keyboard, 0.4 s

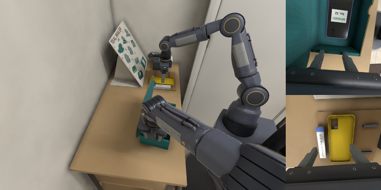R 131 604 794, 1 100 0, 7 0 100, 85. L 45 597 348, 3 99 11, 97 0 -25, 48. Base. Camera 680, 0 70 72, 100 0 0

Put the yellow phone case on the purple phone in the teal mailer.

R> d2 f21 w22 e3
